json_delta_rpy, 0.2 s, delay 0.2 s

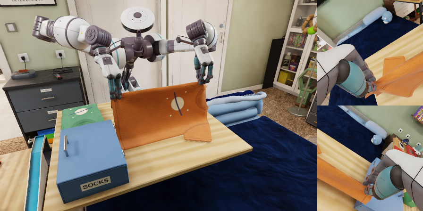R 791 -480 1069, 1 0 -100, 97 -23 1, 0, tips 22 48 154, 33 63 155, 6 62 154. L 893 -70 1066, 0 -1 -100, -97 24 0, 0, tips 21 -43 154, 29 -62 155, 6 -61 153. Base. Camera 1516 -761 1407, -73 50 -46, 58 82 -2

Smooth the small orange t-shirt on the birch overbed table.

{"right": {"position": {"x": -2.1, "y": 0.2, "z": -12.0}, "rotation": {"roll": -0.8, "pitch": -2.6, "yaw": 0.2}}, "left": {"position": {"x": -3.1, "y": -0.1, "z": -12.1}, "rotation": {"roll": -0.8, "pitch": -2.7, "yaw": 0.1}}}
